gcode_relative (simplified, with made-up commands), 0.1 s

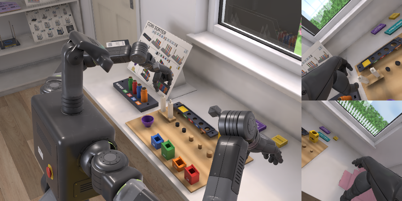R 419 -396 273, 0 0 -100, 100 0 0, 96, tips 15 -12 123, 21 106 124, 4 106 125, -13 107 122, -28 104 102. L 550 270 151, 0 0 -100, -100 0 0, 26, tips 15 -19 124, 15 -76 126, 6 -43 74, -10 -40 66, -22 -39 59. Base. Camera -201 -881 985, 43 72 -55, 85 -53 -3

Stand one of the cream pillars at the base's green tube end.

T2 G91 G1 X0.1 Y0.0 Z-2.0 A0.0 B0.0 C0.0 S25.7
